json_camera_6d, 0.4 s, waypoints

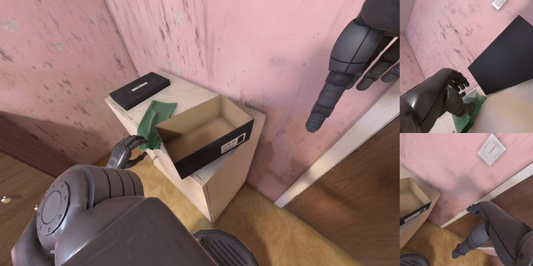R 180 -48 201, 11 65 76, 68 -60 42, 96, tips 15 -12 123, 21 106 124, 4 106 125, -13 107 122, -28 104 102. L -216 59 564, 46 -27 85, -15 92 37, 40, tips 14 -19 124, 21 -74 125, 4 -75 125, -12 -75 121, -28 -77 109. Camera 484, -11 -65 -76
{"right": {"position": [0.180, -0.048, 0.201], "rotation": [-0.725, -0.469, 0.504, 0.680, -0.603, 0.417], "gripper": 0.096, "thumb": [0.015, -0.012, 0.123], "index": [0.021, 0.106, 0.124], "middle": [0.004, 0.106, 0.125], "ring": [-0.013, 0.107, 0.122], "little": [-0.028, 0.104, 0.102]}, "left": {"position": [-0.216, 0.059, 0.564], "rotation": [0.874, 0.300, -0.383, -0.152, 0.916, 0.371], "gripper": 0.040, "thumb": [0.014, -0.019, 0.124], "index": [0.021, -0.074, 0.125], "middle": [0.004, -0.075, 0.125], "ring": [-0.012, -0.075, 0.121], "little": [-0.028, -0.077, 0.109]}}

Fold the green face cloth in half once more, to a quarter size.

{"right": {"position": [0.180, -0.049, 0.201], "rotation": [-0.726, -0.469, 0.504, 0.680, -0.602, 0.418], "gripper": 0.096, "thumb": [0.015, -0.012, 0.123], "index": [0.021, 0.106, 0.124], "middle": [0.004, 0.106, 0.125], "ring": [-0.013, 0.107, 0.122], "little": [-0.028, 0.104, 0.102]}, "left": {"position": [-0.217, 0.053, 0.597], "rotation": [0.882, 0.290, -0.371, -0.122, 0.901, 0.416], "gripper": 0.036, "thumb": [0.015, -0.024, 0.124], "index": [0.021, -0.072, 0.125], "middle": [0.004, -0.074, 0.125], "ring": [-0.012, -0.074, 0.121], "little": [-0.028, -0.076, 0.109]}}
